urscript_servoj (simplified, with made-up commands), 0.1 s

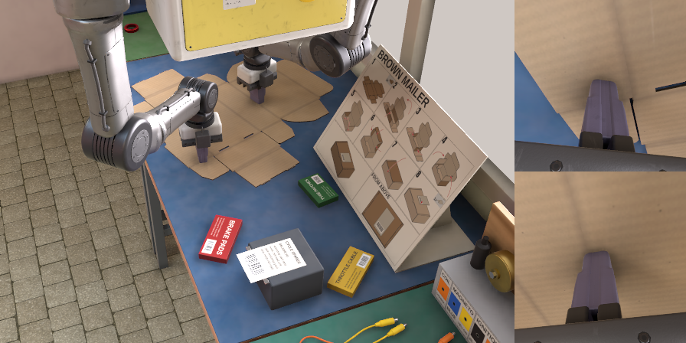R joints 15 6 -22 61 12 -73 -4, 459 -185 875, 0 0 -100, 35 -94 0, 0. L joints -2 4 -44 81 1 -77 36, 281 23 875, 1 0 -100, -12 -99 0, 0. Torso joints 667. Base. Camera -942 333 1916, 71 -26 -66, -35 -94 0
right: servoj([0.2647, 0.1080, -0.3819, 1.0569, 0.2055, -1.2735, -0.0671])
right: rq_move(255)
left: servoj([-0.0298, 0.0650, -0.7621, 1.4162, 0.0228, -1.3447, 0.6340])
left: rq_move(255)
set_torso([0.667])
set_base([0.000, 0.000, 0.0000])

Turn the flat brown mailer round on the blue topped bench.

right: servoj([0.3421, 0.0676, -0.4302, 0.9327, 0.2166, -1.2306, -0.1643])
right: rq_move(254)
left: servoj([-0.0724, 0.0390, -0.7293, 1.4184, -0.0166, -1.3442, 0.7364])
set_torso([0.666])
set_base([0.000, 0.000, 0.0001])
